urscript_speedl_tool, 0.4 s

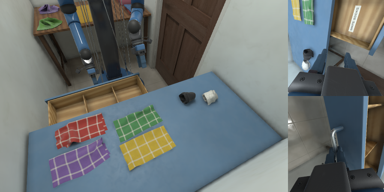R -322 771 673, 27 75 -60, 31 -66 -69, 10. L 4 586 685, 23 82 -52, -34 57 75, 51. Base. Camera 1444, 2 79 61, 100 -2 0

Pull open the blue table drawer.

speedl(in_tool([0.001, 0.012, 0.010, 0.00, 0.00, -0.01]), a=5) # right
rq_move(180) # right
speedl(in_tool([0.000, 0.000, 0.000, 0.00, 0.00, 0.00]), a=5) # left
rq_move(117) # left
set_base([0.000, 0.000, 0.000])
